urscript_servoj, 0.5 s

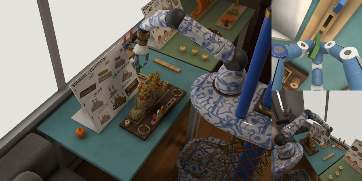R joints -17 57 -34 85 51 56 53, 595 8 88, 1 21 -98, -1 -98 -21, 3, tips 0 -13 146, 5 5 145, -7 5 144. Torso joints 564. Base. Camera -210 1245 1320, 40 -60 -70, -83 -55 -1
servoj([-0.2938, 0.9928, -0.5870, 1.4900, 0.8856, 0.9717, 0.9234])
rq_move(250)
set_thumb([0.000, -0.013, 0.146])
set_index([0.005, 0.005, 0.145])
set_middle([-0.007, 0.005, 0.144])
set_torso([0.564])
set_base([0.000, 0.000, 0.0000])

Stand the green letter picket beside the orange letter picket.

servoj([-0.2797, 0.9789, -0.5945, 1.4882, 0.8727, 0.9908, 0.9173])
rq_move(255)
set_thumb([0.000, -0.002, 0.140])
set_index([-0.008, -0.005, 0.135])
set_middle([0.006, -0.003, 0.137])
set_base([0.000, 0.000, -0.0001])
